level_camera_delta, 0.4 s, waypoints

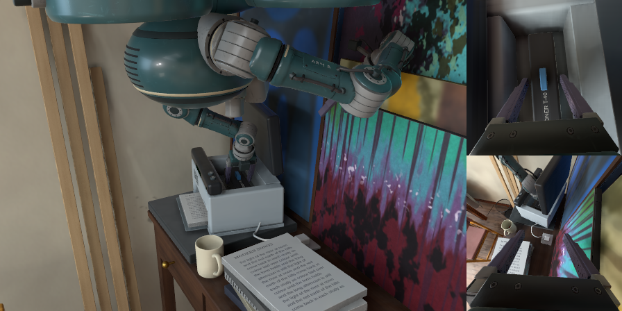R 253 337 1146, -45 75 49, 80 10 59, 80. L 0 652 1421, -12 87 48, 97 0 24, 65. Camera 796, -1 37 93, 100 3 0

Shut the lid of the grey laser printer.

R500500500 L500483496500501500500
